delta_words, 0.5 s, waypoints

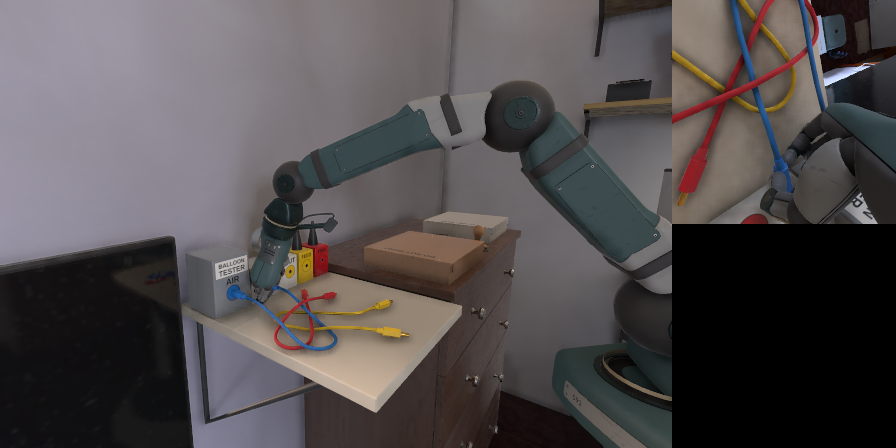R -133 264 663, -14 72 67, -38 59 -71, 3, tips 19 33 107, 19 57 108, 6 45 62. Base. Camera 298, 0 19 98, 100 0 0

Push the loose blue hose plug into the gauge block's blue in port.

R right 2 up 2 near 1 tipaway 0 close 3t497506497i502489494m500500500 B500500499
